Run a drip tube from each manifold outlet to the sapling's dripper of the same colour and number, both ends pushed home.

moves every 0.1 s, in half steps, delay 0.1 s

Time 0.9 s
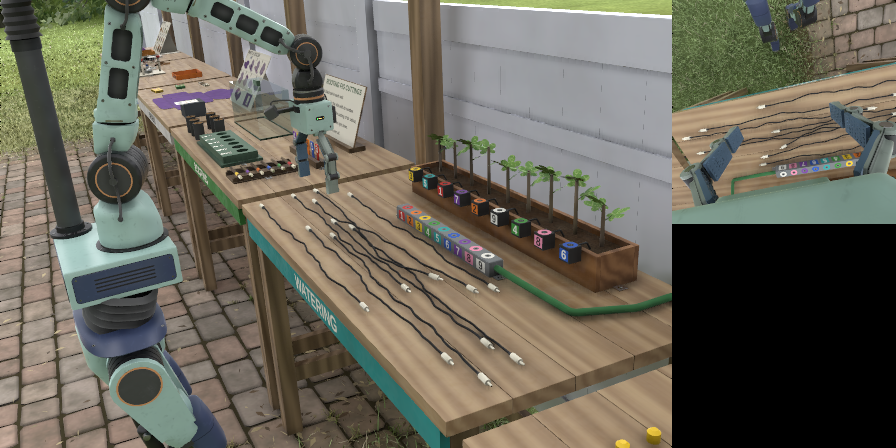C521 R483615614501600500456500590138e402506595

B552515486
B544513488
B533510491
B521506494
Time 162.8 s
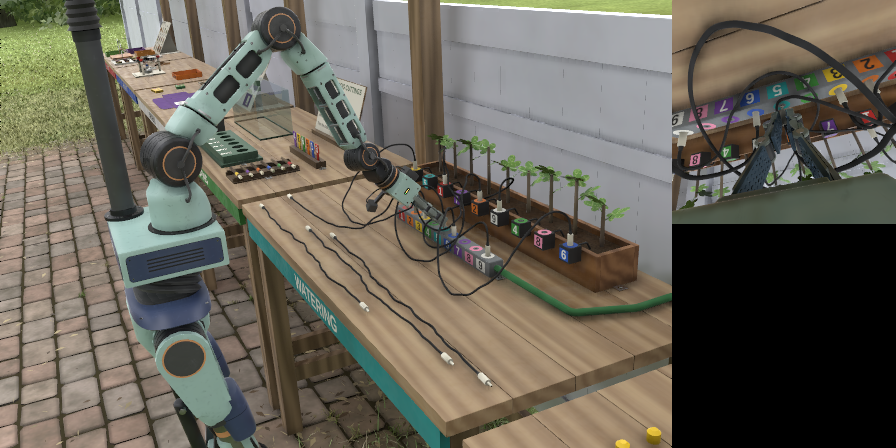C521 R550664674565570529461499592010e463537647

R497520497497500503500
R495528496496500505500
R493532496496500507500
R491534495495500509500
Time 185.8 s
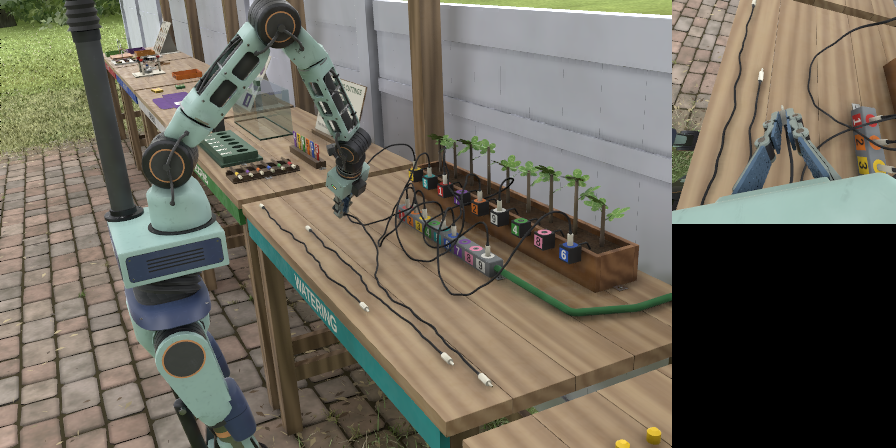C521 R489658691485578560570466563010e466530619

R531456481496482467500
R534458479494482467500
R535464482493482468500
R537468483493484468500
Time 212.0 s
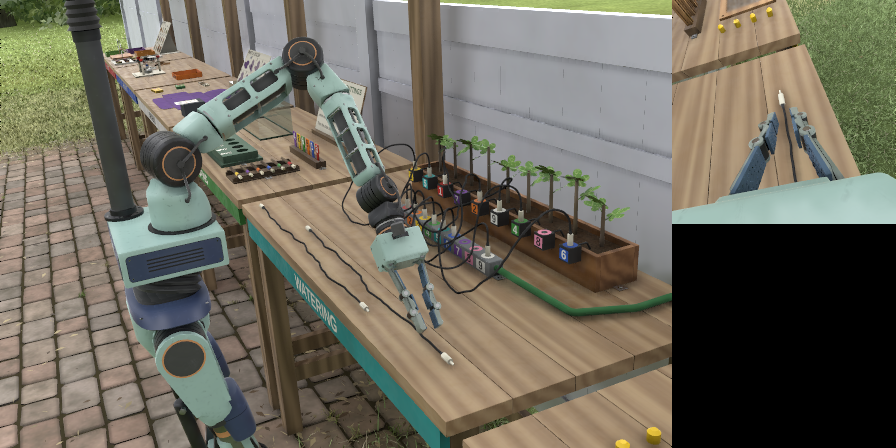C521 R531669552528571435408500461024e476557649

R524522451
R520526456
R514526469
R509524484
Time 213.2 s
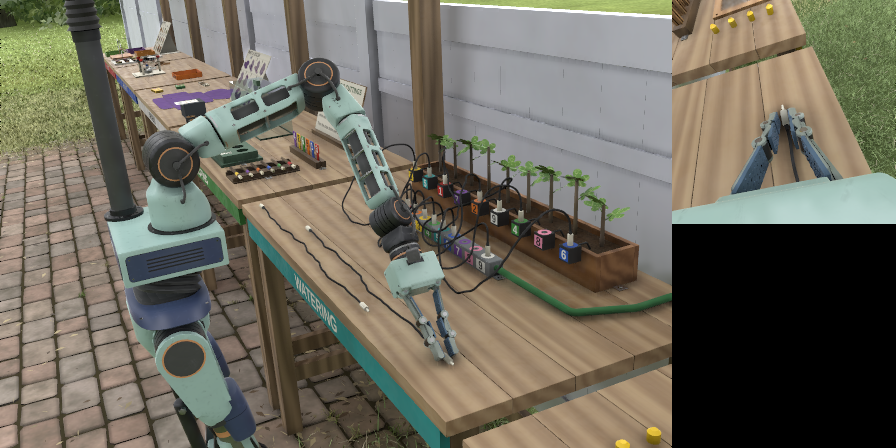C521 R537677540528571435408500461012e484567640

hold
R500504500501500503500
hold
hold
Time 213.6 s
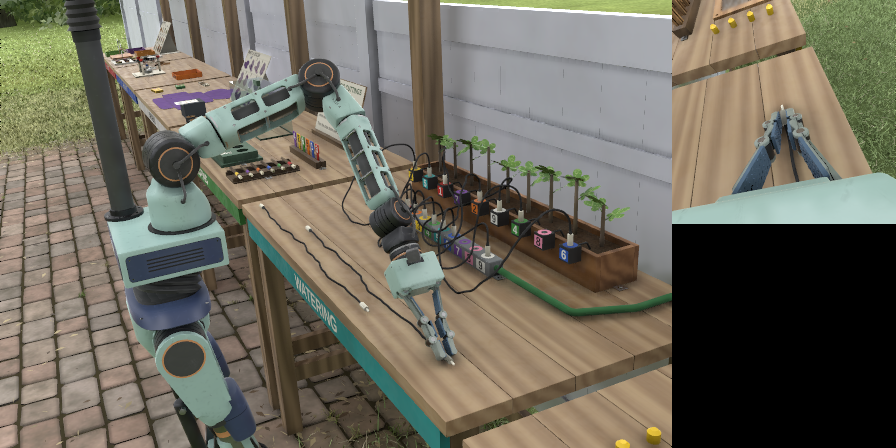C521 R537677540528570435408500461010e484567640

hold
hold
R501492504507504498500
R503478509512510495500
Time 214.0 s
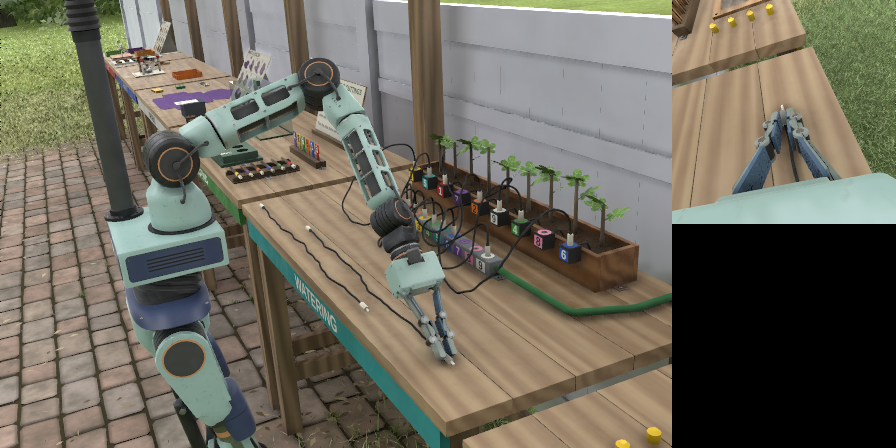C521 R537677540528571435408500461010e484567640

R505464512520516492500
R505456516526518490500
R505448518528520490500e460396395
R505446523528522490500e453410403
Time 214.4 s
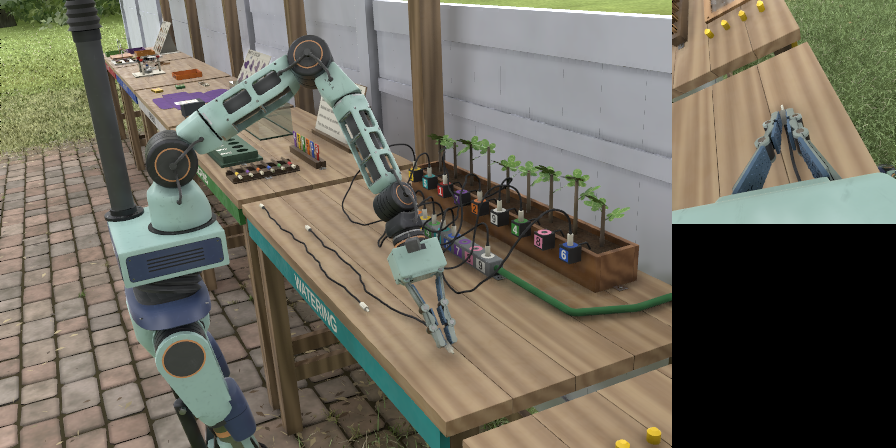C521 R537671543526577442405510471010e481550626

R508446528529522488500e448424412
R509446530529520488500e445436422
R510448535529520488500e447448435
R512446540531522489500e450456446
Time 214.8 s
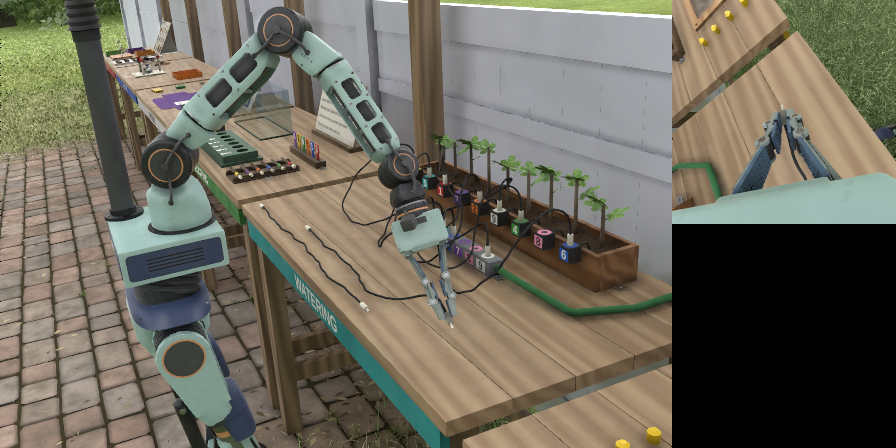C521 R539660547524585453403521488010e470534608

R514448542528522490500e457464457
R516450547528520490500e463472465
R521452551529520488500
R527454553529522488500
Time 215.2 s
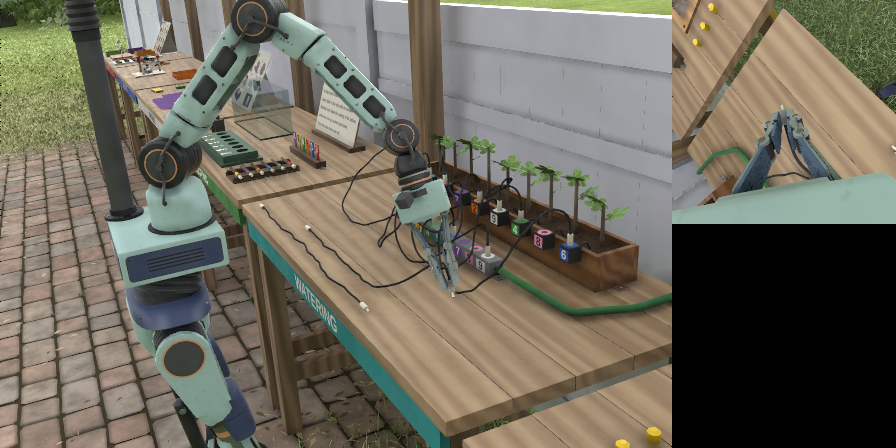C521 R542647558525592470405530511010e461525599

R528458555528522490500
R534462559529520488500
R537464562529520488500
R541466563529522488500
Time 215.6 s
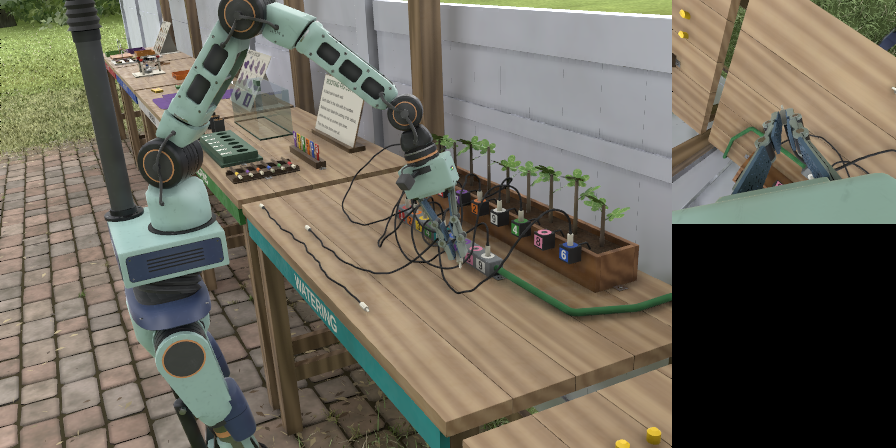C521 R548638570530594485411533532010e456522596

R546474565529522488500
R548478566529520488500
R550482567527520488500
R556486568529522488500
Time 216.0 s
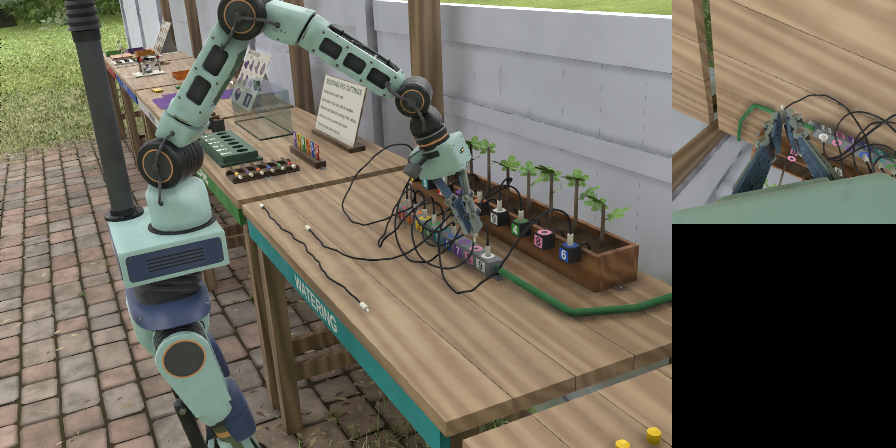C521 R558631584536593500421531553010e456523595

R560492570529522488500
R560498568529520488500
R561502566527520488500
R563508564527520488500
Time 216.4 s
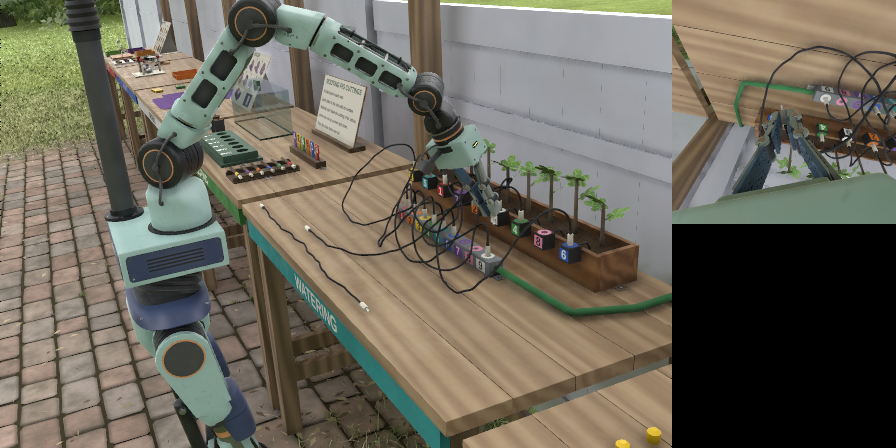C521 R570629599545588513433524571010e461526595

R563516560527522488500
R561522558529522488500
R563528554530522486500
R561532547528520486500
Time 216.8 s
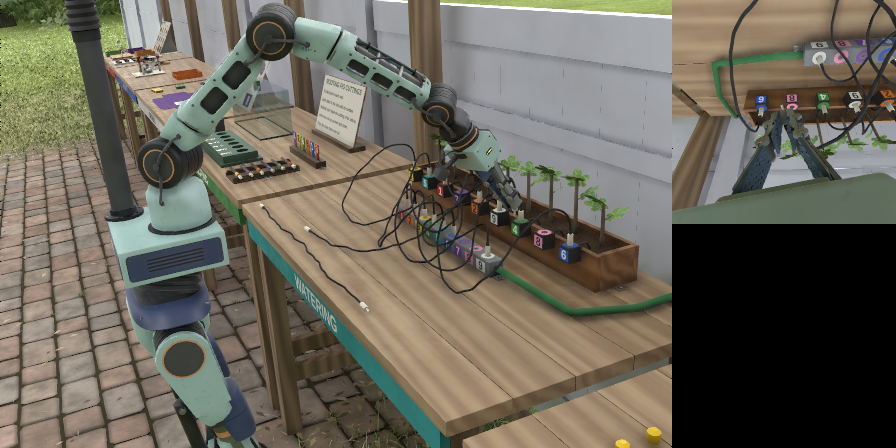C521 R582632611553582521446514583010e468534595

R560542542522516490500
R559548540517512493500
R547546530508508494500
R531536516
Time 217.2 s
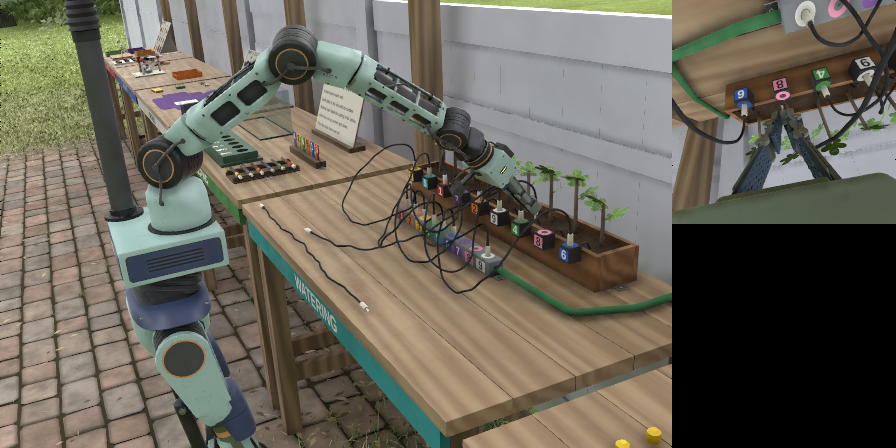C521 R597641622563572528459500591010e477546593

R515518507
hold
hold
hold
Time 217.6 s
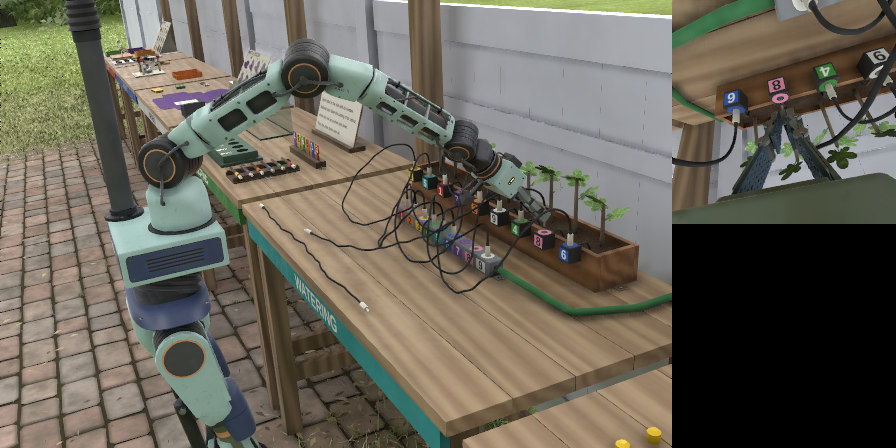C521 R601646624565571528461500592010e481551595

R500500500
hold
hold
hold
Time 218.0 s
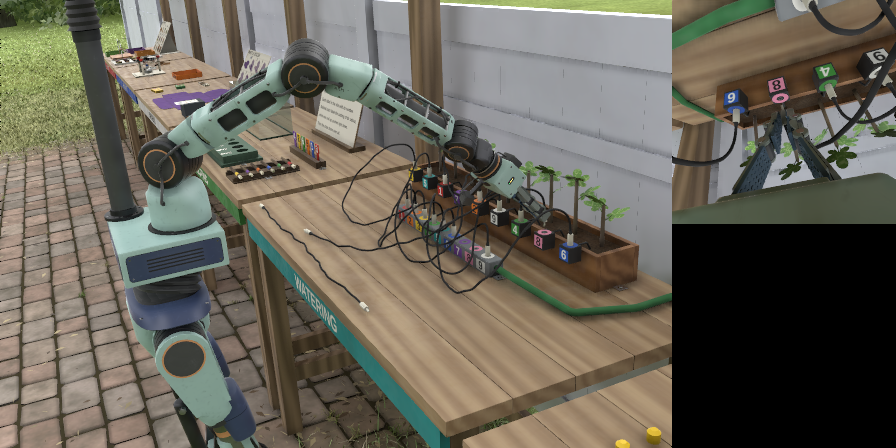C521 R601646624565571528460500592010e481551595

hold
hold
hold
hold
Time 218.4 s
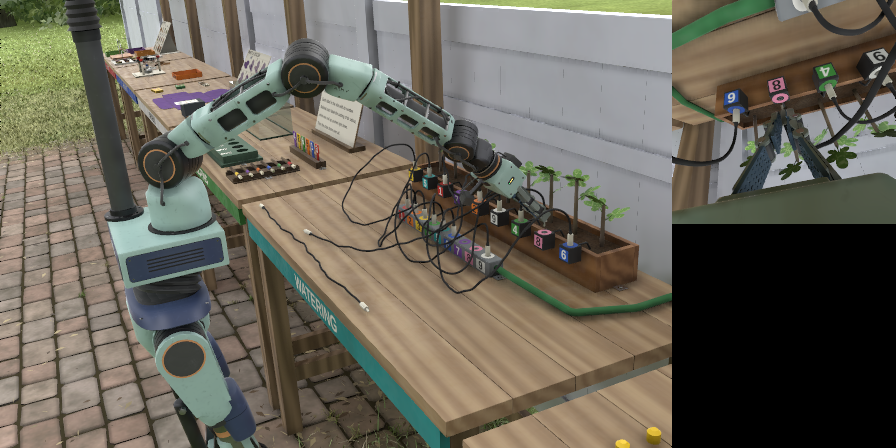C521 R601646624565571528460500592010e481551595

hold
R500508500502500501500
R501518498504500499500
R501520498
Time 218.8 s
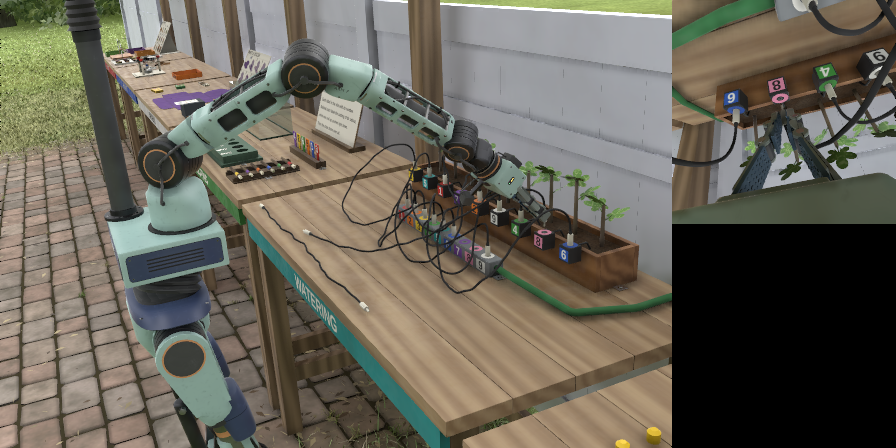C521 R601646624564571528460500592010e481551595

R498518499
R497516501499500502500
R497518501
R497522501499500504500
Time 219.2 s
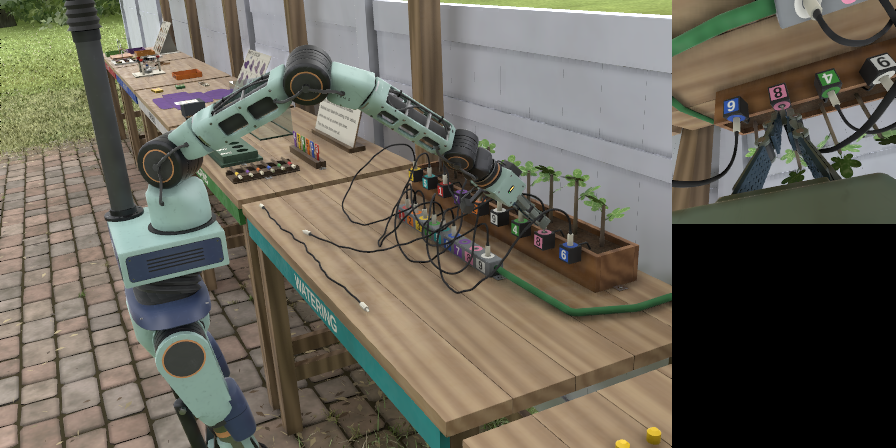C521 R601650624565571529461499592010e482554592

R494526500
R494530500500498506500
R492534499499498508500
R492540499499500510500
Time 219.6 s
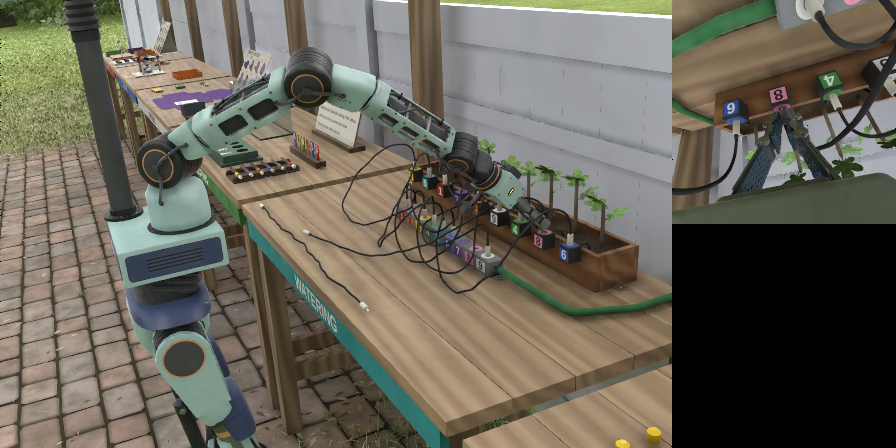C521 R601651624565570529460499592010e483555592

R491548501498500512500
R489554501
R489554501498498512500
R489560503498498514500
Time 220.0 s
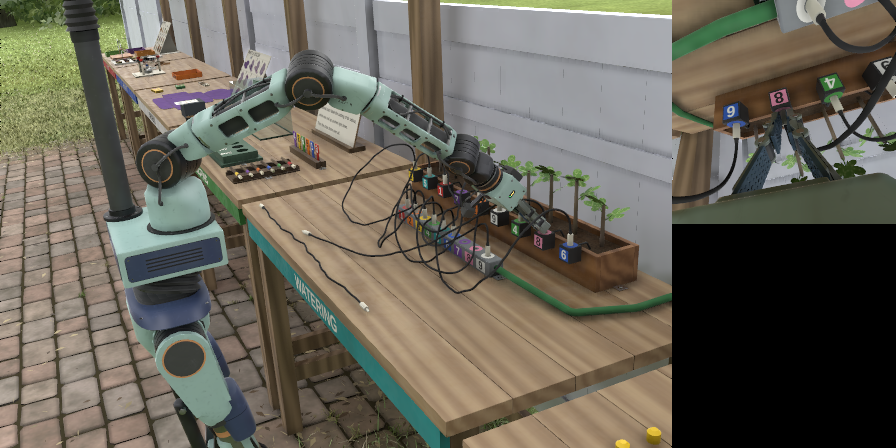C521 R601653624564571529461498592010e483557592

R487568502497498516500
hold
R489560503
R493530502500500506500
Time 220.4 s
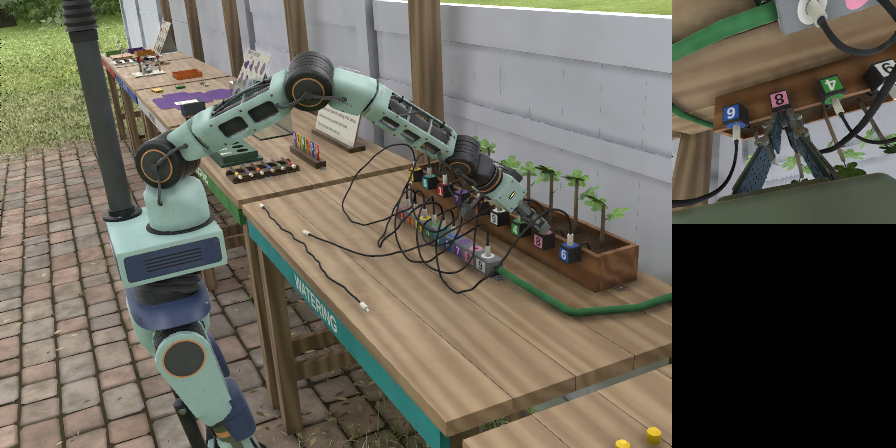C521 R601653624564571529460499592010e484557593

R500504500502500501500
R500498500503500499500
R500496500
hold
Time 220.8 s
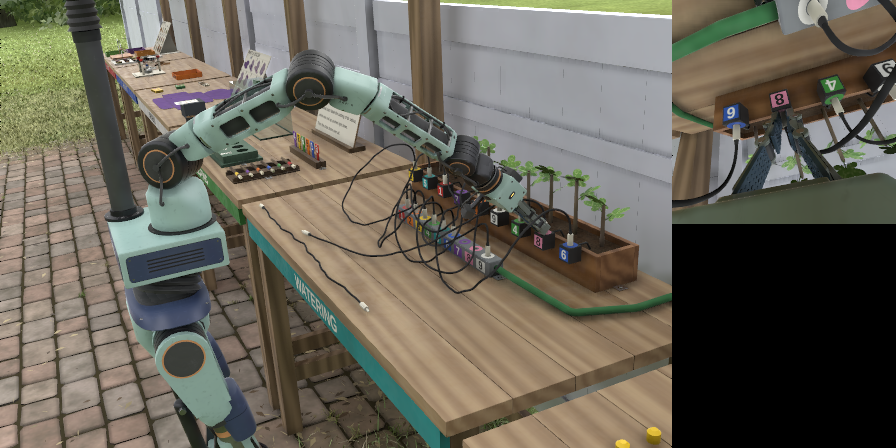C521 R601653624564571529460499592010e483556592

hold
hold
hold
hold
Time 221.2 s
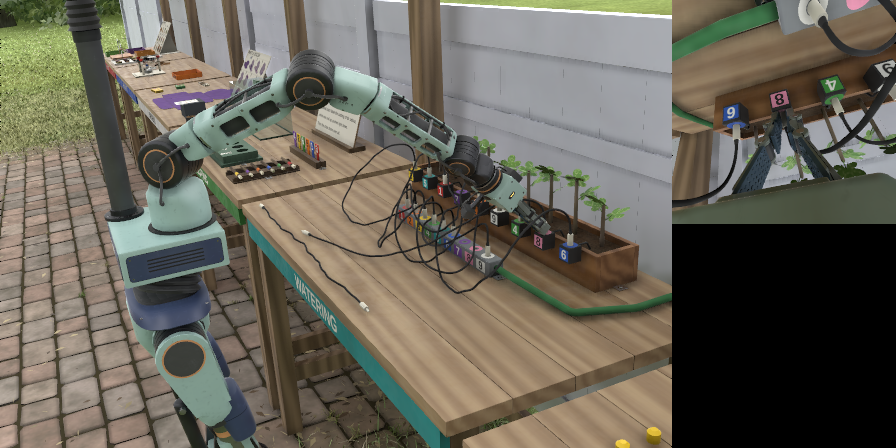C521 R601653624564571529460499592010e483556592

hold
hold
hold
hold
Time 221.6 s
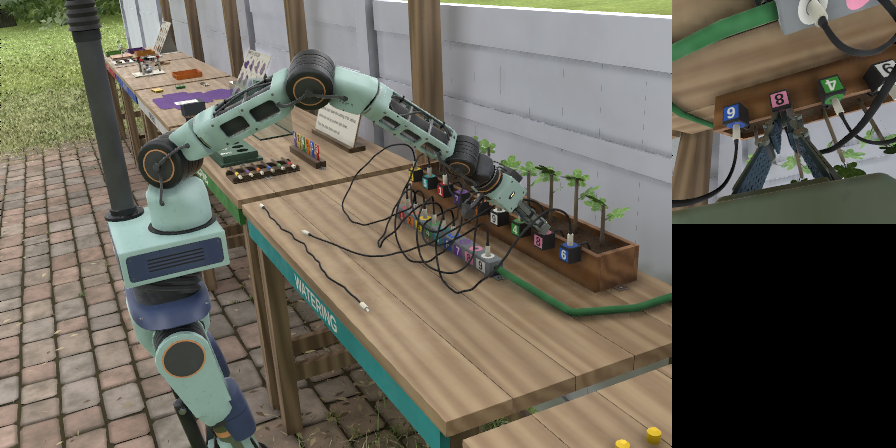C521 R601653624564571529460499592010e483556592

R500496500501500498514
hold
hold
hold
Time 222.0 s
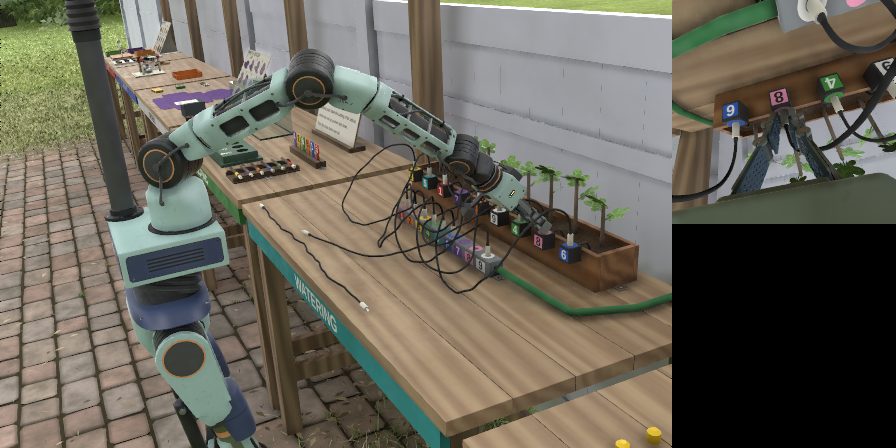C521 R601652624565570529460499592021e483556592

R496500499
R485486495
R468468488
R449452483503504503500
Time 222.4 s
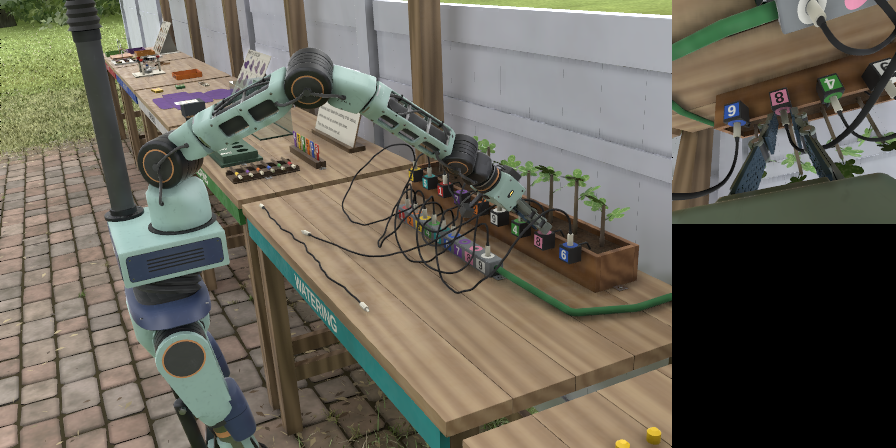C521 R600652624565570529460499592024e482554591

R433444485506508508500
R422444494512514514500
R414450506519520521500
R407460514520522523500
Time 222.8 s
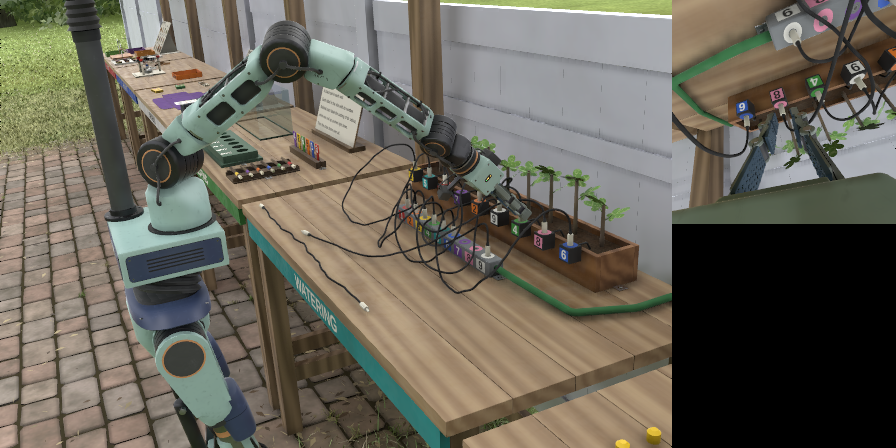C521 R589642621564572528465495593024e471539588

R402468523522522524500
R397476532521522526500
R397482540521520528500
R399490547518516529500e449454547
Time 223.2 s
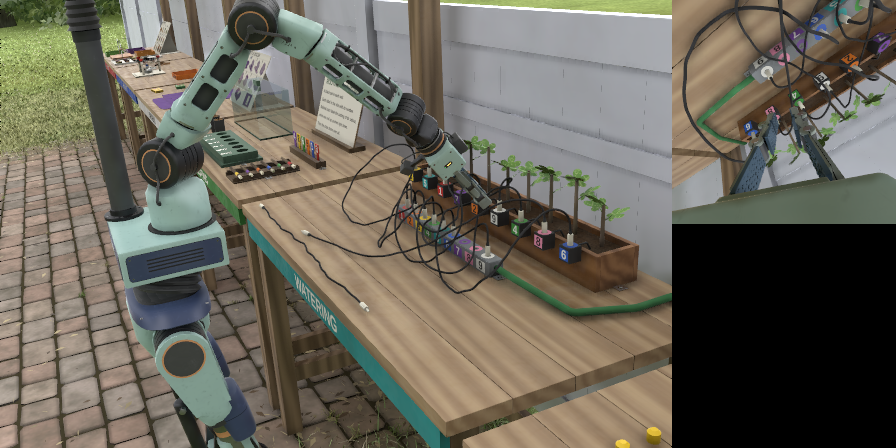C521 R565633625556577530485474595024e458524593

R398496549518516529500e454462546
R401502554518516529500
R400506556516514530500
R403510559515512532500
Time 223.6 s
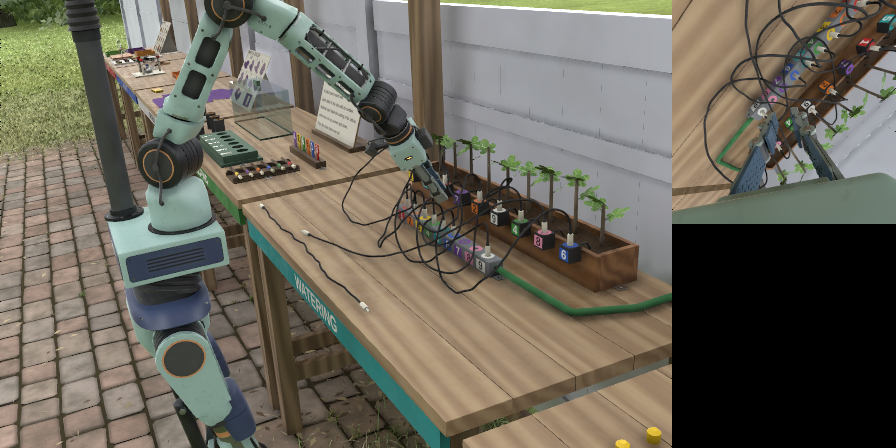C521 R547631634546582534501461592024e447516602

R407514560513512531500
R406518562512514533500
R406522564512514535500
R410524564510512533500
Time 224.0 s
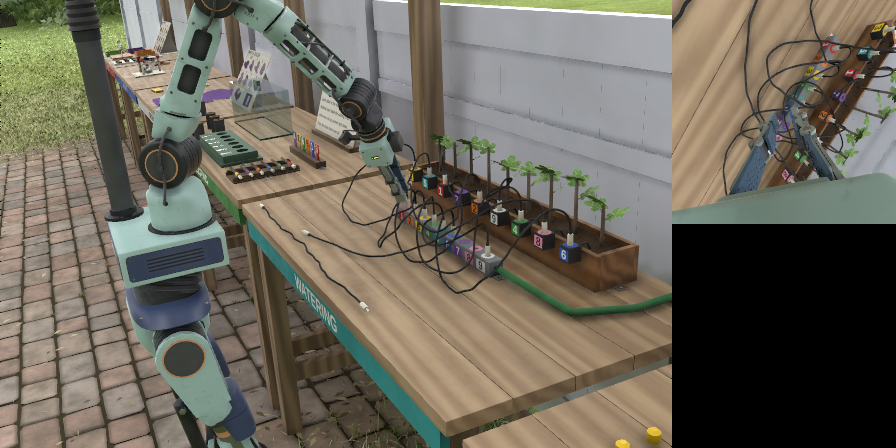C521 R523634649528587540523454586024e441512608

R415528563510512535500
R417530564509512537500
R422532561509512537500
R426534560509514537500
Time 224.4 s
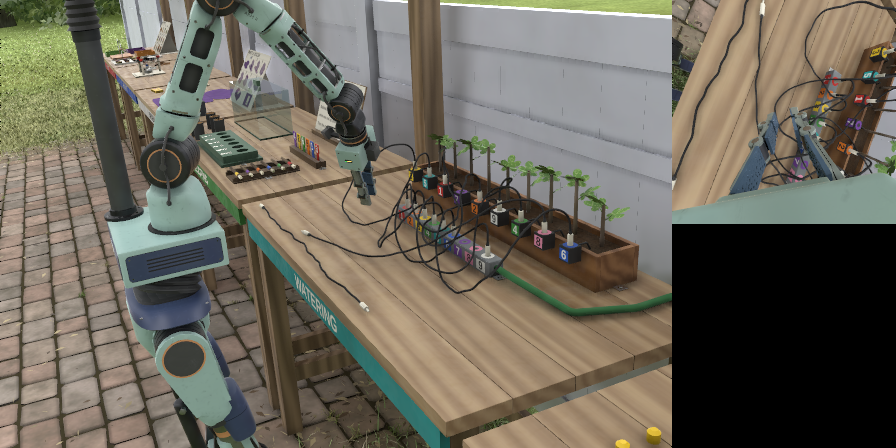C521 R504640663509589544543456579024e441512613

R432534556508514534500
R436536555506512533500
R439540554507512536500
R446542550505514535500
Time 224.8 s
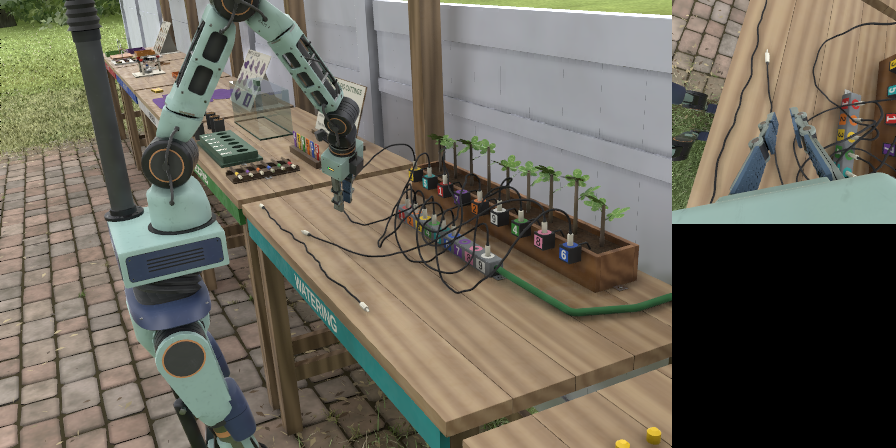C521 R489647675491587549561466571024e448516617

R452540545505514535500
R455540542505514535500
R461544538504514535500
R468544534504514535500
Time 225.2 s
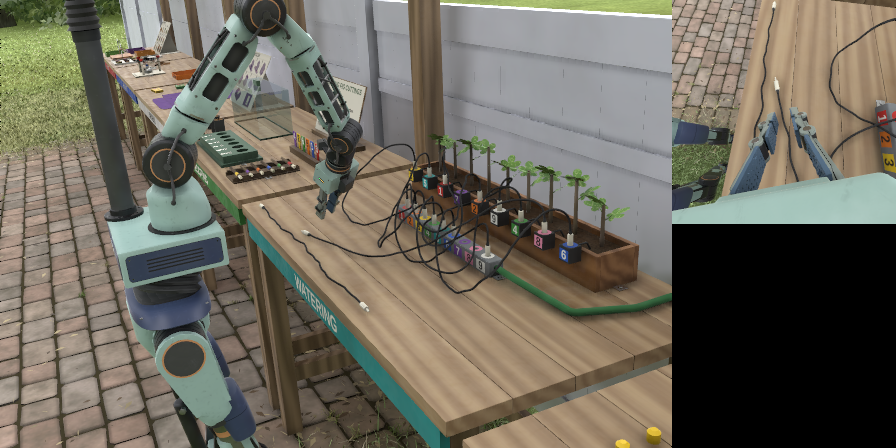C521 R477657686474580554576482563024e461525620

R473546531502514532500
R479542525501510521500
R486532518501506509500
R491516510501502503500
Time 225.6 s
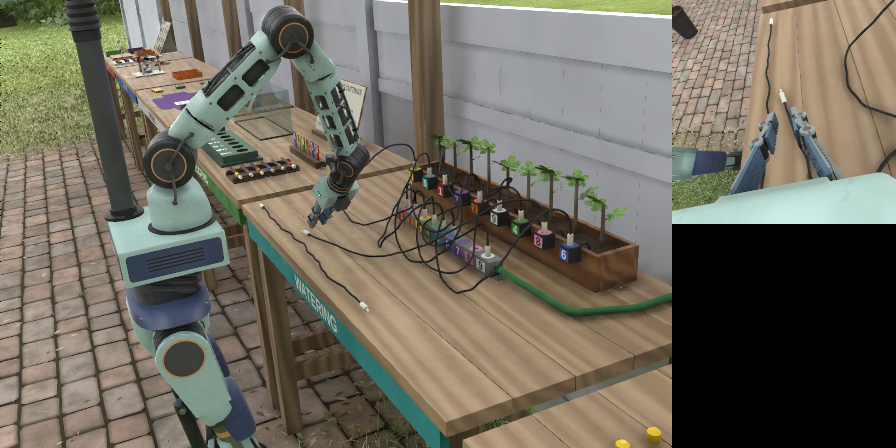C521 R471666692462572558583499556024e472537624

R499506502
hold
R501500498
hold
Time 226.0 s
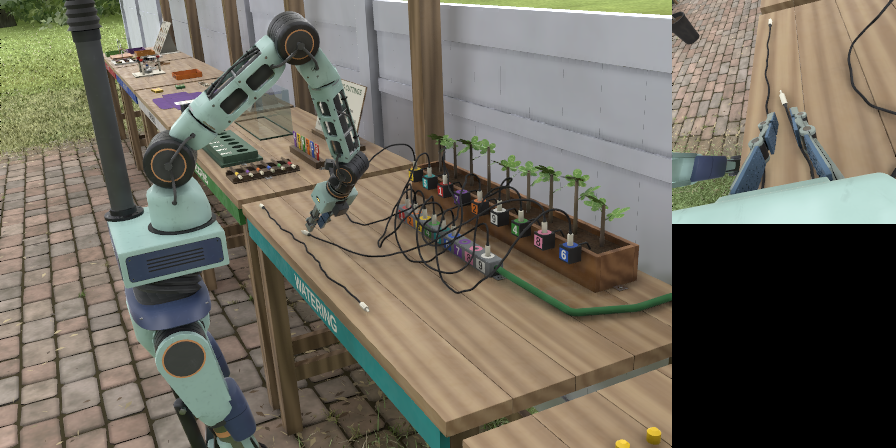C521 R470669694461571559584500555024e474539624

hold
R499500502500500500497
R493504515500498500500
R484510529500494500500
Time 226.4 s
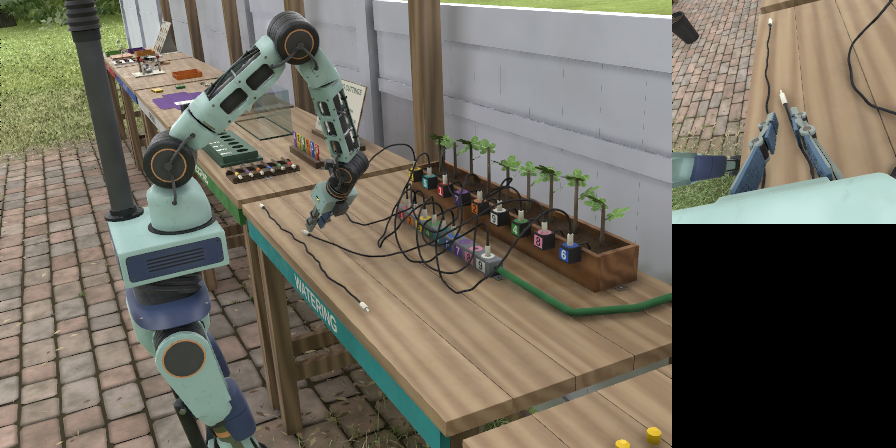C521 R470669694461571559584500555023e474539624

R478518541500490500500
R475524546500488500500
R476526541500490500500
R482526530
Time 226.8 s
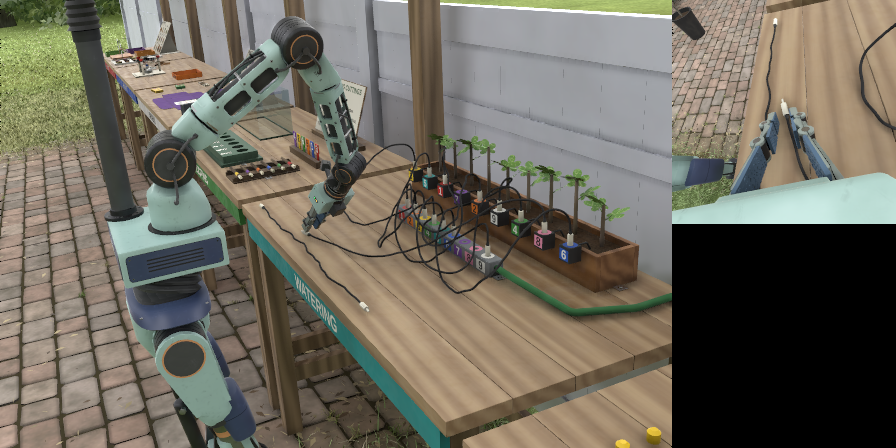C521 R466672701457571556580500560021e475543630

R491522514
R496520505
hold
R500504500
